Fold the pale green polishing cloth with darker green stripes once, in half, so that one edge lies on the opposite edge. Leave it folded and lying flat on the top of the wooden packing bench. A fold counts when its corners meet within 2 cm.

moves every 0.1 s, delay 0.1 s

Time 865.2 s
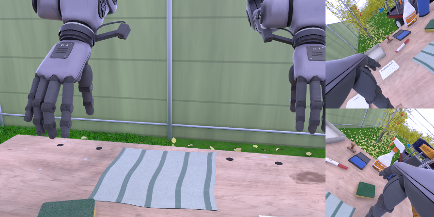C517 R458547386500600500479500402096t515488623i526605624m505606625r484606622l460602603e451492491 L565550400500600500521500598096t515512623i526395624m505394625r484394622l460398603e575502504

hold
B496501501
B486504503
B472507505
B459511507
B448513509
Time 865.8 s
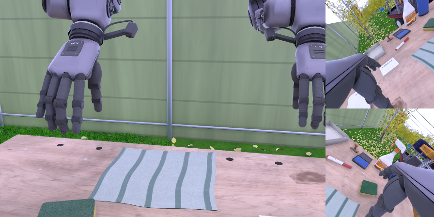C517 R463546392500600500480500402096t515488623i526605624m505606625r484606622l460602603e454492495 L569550407500600500520500598096t515512623i526395624m505394625r484394622l460398603e578502510

B442515510
B437516511
B438516511
B444514511
B451512509
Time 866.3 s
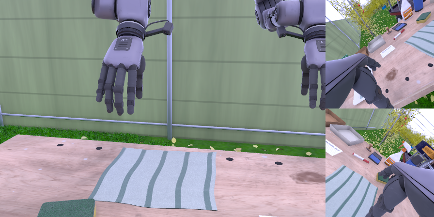C517 R483547420500600500484500401096t515488623i526605624m505606625r484606622l460602603e469492521 L588551439500600500516500599096t515512623i526395624m505394625r484394622l460398603e592502540

B462509507
B476506504
B489503502
hold
hold
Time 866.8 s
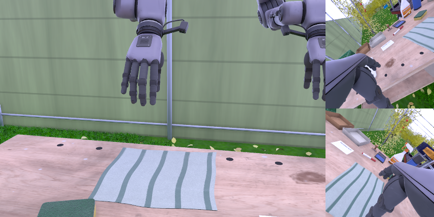C517 R491547433500600500486500401096t515488623i526605624m505606625r484606622l460602603e477492537 L596551454500600500514500599096t515512623i526395624m505394625r484394622l460398603e600502559

hold
hold
hold
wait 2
R498500499499501501500
R494500496498503502500
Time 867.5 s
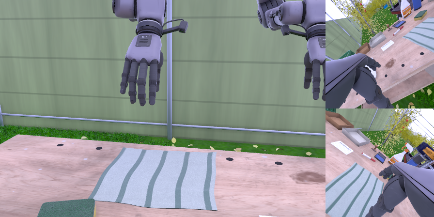C517 R491547432500600500485500401096t515488623i526605624m505606625r484606622l460602603e477492536 L596550453500600500514500599096t515512623i526395624m505394625r484394622l460398603e600502558

R491501494496505503500
R487500491494506504500
R483500489492507505500
R480498486489508506500
R477495484487509507500
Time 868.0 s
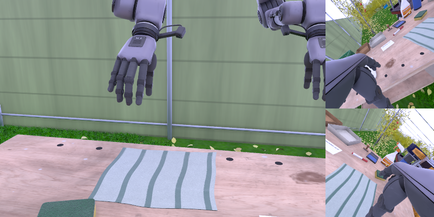C517 R484547427493599490476489404096t515488623i526605624m505606625r484606622l460602603e476492536 L596550453500600500514500599096t515512623i526395624m505394625r484394622l460398603e600502558

R476493483485509508500
R476490482483507508500
R477487481481505508500
R480485481480502508500
R484482481479499507500
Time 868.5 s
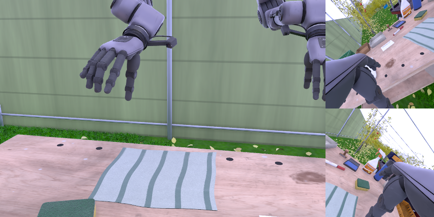C517 R471541417477590464468458415096t515488623i526605624m505606625r484606622l460602603e476492536 L596550453500600500514500599096t515512623i526395624m505394625r484394622l460398603e600502558

R489481481479496506500
R494481483480492506500
R500482485482488505500
R506485489485484504500
R512489491489482502500
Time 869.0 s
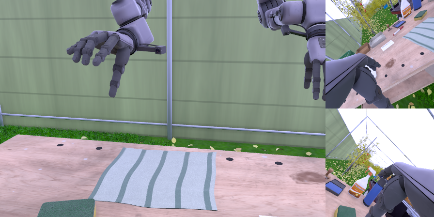C517 R468531407477570432484429432096t515488623i526605624m505606625r484606622l460602603e475491535 L596550453500600500514500599096t515512623i526395624m505394625r484394622l460398603e600502558

R517492494493480500500e500499498
R521494496497478498500e500498497
R522497499502477496500
R521498501507479494500
R518501504512481493500
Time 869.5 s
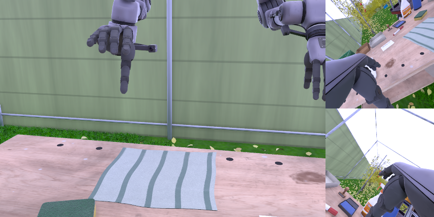C517 R479528404507565425507424435096t515488623i526605624m505606625r484606622l460602603e474491534 L596550453500600500514500599096t515512623i526395624m505394625r484394622l460398603e600502558

R514504507517485494500
R507507509520489495500
R501508511522494496500
R495510512523498497500
R490509513523502499500
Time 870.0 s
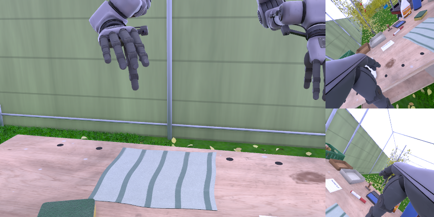C517 R484532410527584453516448416096t515488623i526605624m505606625r484606622l460602603e475488531 L596550453500600500514500599096t515512623i526395624m505394625r484394622l460398603e600502558

R486507512522506500500
R484506513521509501500
R482504512519511502500
R482502511517511502500
R483500509514511502500
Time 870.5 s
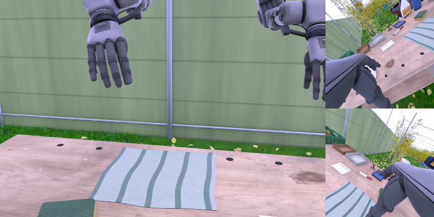C517 R476535417523596483504481402096t515488623i526605624m505606625r484606622l460602603e475486529 L596550453500600500514500599096t515512623i526395624m505394625r484394622l460398603e600502558

R484500508512511503500
R486500507509510503500
R489499505506508502500
R492498504504506502500
R496499502503503501500
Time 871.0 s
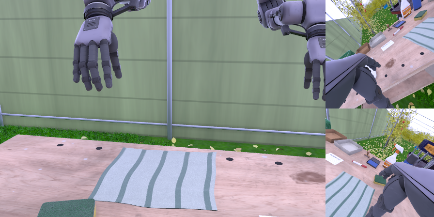C517 R469535421518598496487498401096t515488623i526605624m505606625r484606622l460602603e475485527 L596550453500600500514500599096t515512623i526395624m505394625r484394622l460398603e600502558

R499500501
hold
hold
hold
R500501500500500501500t500503501i500497501m500497500r500497500l501498501 L490499495t500497501i500503501m500503500r500504500l501502501
R500502500t500507501i499493501m500493500r501493500l501495503 L479498489t500494501i499507501m500507500r501507500l501505503
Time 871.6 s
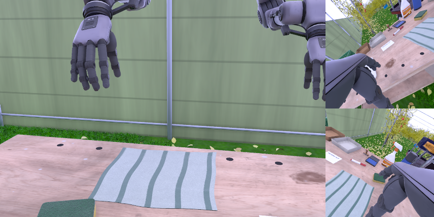C517 R468535422518598498485500401096t515488623i526605624m505606625r484606622l460602603e475485527 L596550453500600500514500599096t515512623i526395624m505394625r484394622l460398603e600502558

R500503499500500502500t500510501i499491501m500490500r501490500l502493503 L466496482500500501500t500490501i499509501m500510500r501509500l502507503
R500504499500500502500t500510500i499490500m500489500r501490500l501494503 L460495478t500489500i499510500m500511500r501510500l501506503
R501504500500500502500t500510500i499490500m500489500r501490500l501494503 L455495476500500501500t500489500i499509500m500511500r501510500l501506503
R500504500500500502500t500510500i499490500m500489500r501490500l501494503 L455495477t500490500i499510500m500511500r501511500l501506503
R501505500500500502500t500506500i500496500m500495500r500495500l502492502 L455495477i500502500m500502500r501506500l502507502
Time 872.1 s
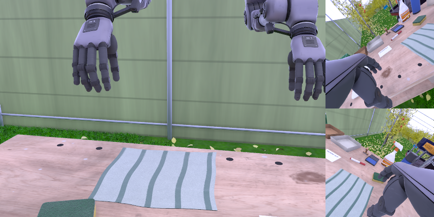C517 R468537422515599498485500401076t515501624i525592626m505593625r485593622l462594607e476485527 L579549444499600500514500599076t515498624i525408626m505408625r485407622l462406607e582504549

R500504500500500502500t500505500i500497500m500495500r500495500l501496501 L455495477500500501500t501479499i499510500m500505500r500505500l501507501
R500504500501500502500t500506500m500499500l501497500 L454495476t500498500i500501500m500502500r500501500l500499500
R500505500501500502500t501520499i499491500m500495500l500500499 L456495477500501501500t500499500m500501500r500502500l500499499
R501504499500500502500t500501500i500499500m500499500l500502499 L457495477t499508500i500499500m500501500
R501505500500500502500t500495500i500500499l499503499 L455495476500500501500l500499499
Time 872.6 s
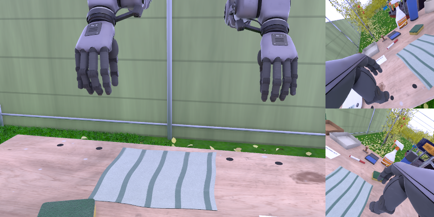C517 R468539422511599499485500401055t515514624i524584626m505585625r486585622l465582611e476484526 L556546432497600500514500599057t515487624i524415626m505414625r486415622l464415610e562501536

R500505500500500502500t499490500i500503500 L455496477l500499499
R500504500500500502500i500501500 L455495477500500501500
R500504500500500502500 L456495477l499497499
R500504500501500502500 L458495477500500501500
R500504500501500502500 L465496482
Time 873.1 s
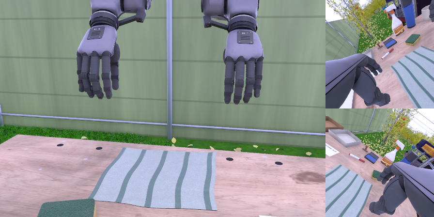C517 R468541422507600499485500401060t515509624i524584626m505584625r486585622l465581611e477484526 L533544420496600501515500599060t515491624i524416626m505415625r486416622l465419611e547490523

R501503500500500502500 L473497486499500501500
L484498493
hold
L500500500
hold
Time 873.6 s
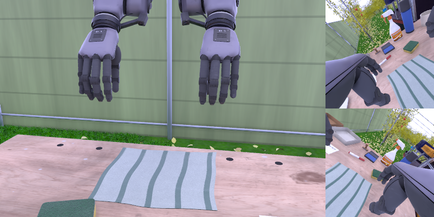C517 R468543422505600499485500401060t515509624i524584626m505584625r486585622l465581611e477483526 L521542414495600500515500599060t515491624i524416626m505415625r486416622l465419611e542483516

hold
R499504500e499503499 L500504500e500503499
R500510500e499509499 L500511500e500510499
R500518500e500517499 L500518500e500517499
R500523500e500521499 L501524501e501521499
R500526500e499521499 L500526500e501521499
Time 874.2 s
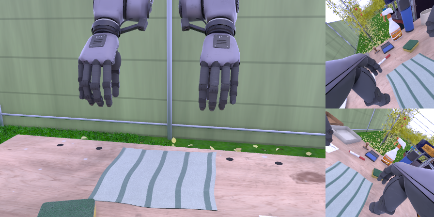C517 R468547422505600499485500401060t515509624i524584626m505584625r486585622l465581611e477487526 L521547414495600500515500599060t515491624i524416626m505415625r486416622l465419611e542486516

R500525500e499521499 L500525500e501521499
R500522500e500521500 L500521500e500521499
R500520500e500521500 L500520500e500521500
R500521500e500521500 L500521500e500521500
R500521500e500521500 L500521500e500521500
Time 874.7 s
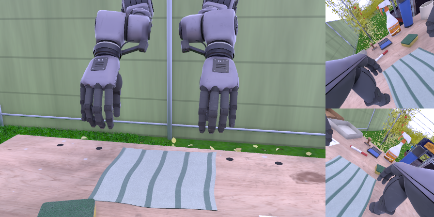C517 R468559422505600499485500401060t515509624i524584626m505584625r486585622l465581611e477498525 L521559414495600500515500599060t515491624i524416626m505415625r486416622l465419611e542497516

R500520500e500521500 L500520500e500521500
R500520500e500521500 L500520500e500521500
R500520500e500521500 L500520500e500521500
R500521500e500521500 L500521500e500521500
R500518500e500521500 L500518500e500521500
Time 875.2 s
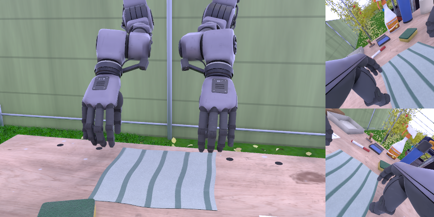C517 R468570422505600499485500401060t515509624i524584626m505584625r486585622l465581611e477508525 L521570414495600500515500599060t515491624i524416626m505415625r486416622l465419611e542508516

R500513500e501521501 L500513500e499521501
R500506500
hold
hold
L500501500
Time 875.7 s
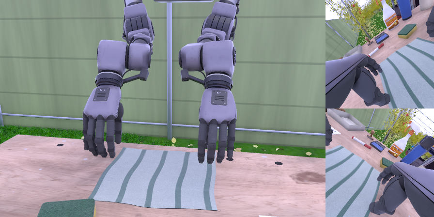C517 R468575422505600499485500401060t515509624i524584626m505584625r486585622l465581611e477516526 L521575414495600500515500599060t515491624i524416626m505415625r486416622l465419611e542516516

hold
R500502500 L500502500
R500509500 L500510500
R500517501499500502500 L500518500499500499500
R500523502 L500524501499500498500
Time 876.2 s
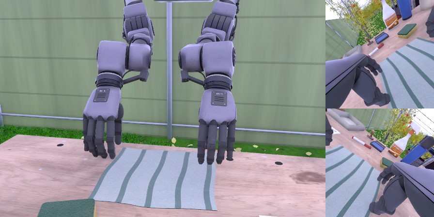C517 R468576422505600499485500401060t515509624i524584626m505584625r486585622l465581611e477516526 L521576414495600500515501599060t515491624i524416626m505415625r486416622l465419611e542515516

R501523501500500503500 L500523500499500497500
R500519499 L500519499499500497500
R500514499500500502500 L499514499499500498500
R500511500 L500511501
R500509501 L500508501
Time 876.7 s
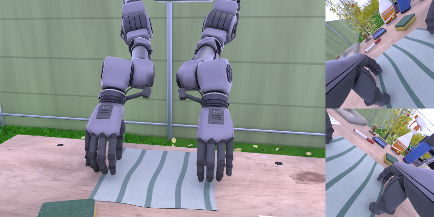C517 R468586422501600499485499401060t515509624i524584626m505584625r486585622l465581611e476514523 L521587414499600499515501599060t515491624i524416626m505415625r486416622l465419611e543513513

R500504500 L500505500
R500502500
hold
Lt501498500
Rt500501500 Li500500499
R500503501 L500504502
R500505501m500501500 L500505502
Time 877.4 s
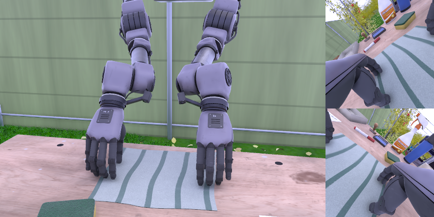C517 R468588422500600499485499401061t515508624i524584626m505584625r486585622l465581611e475512522 L521588414499600499515502599061t515492624i524416626m505416625r486416622l465419611e543512512

Rt501502501 L500506502t501497500
hold
Rt501504501m500502501 Lt501495501m500498501
Rm500501501r500499500l499506498 Lm500497501
Rt501511500i500495500m500498500r500495500l499502498 Li500503501m500500501r500502500l499494498
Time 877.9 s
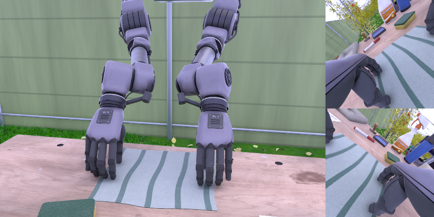C517 R468588421500600499485499401062t515507625i524584626m505584625r486585622l465581611e475512521 L521588413500600499515501599062t514493624i524416625m505417625r486416622l465419611e543511511

Rt501519498i499491499m500495499r501494500l500499498 Lt501494500i499506500m500504500r500505500l499498498
Rt502522497i499490499l501495499 Lt501495500m500505500
Rt502521497i499491499m500493499r500495500l501494499 Li500505500r500505500
Rt501516497i499491499m500492499r501493500l502493500 Li500505500m500504500r500505500l500502499
Rt500510498i499491499m500491500r501491500l502492500 Lt501494500i500505500m500504500r500505500l501505500
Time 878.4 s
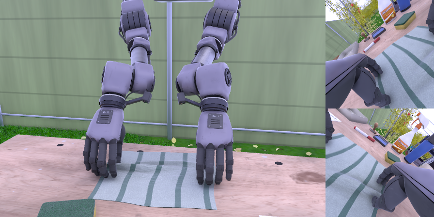C517 R468589421500600499485499401035t516526622i523574625m505578624r486578622l465579609e475512521 L521588413499600499515501599057t514493624i523422625m505421625r486421622l464417609e543511511

Rt500507499i499492499m500492500r501492500l502492500 L501506504i500505500m500504500r500505500l501506500
Rt500505499i499493499m500494500r501493500l501493500 Li500504500m500504500r500505500l501506500
Rt500505499i500494499m500495500r501494500l501494500 Lt501494500i500504500m500504500r500505500l501505500
Rt500505499i500495499m500495500r500495500l501495500 Lt501493500i500504500m500504501r500505500l501506500
Ri500496500r500496500l501496500 Li500504500m500504501r500505500l501505500
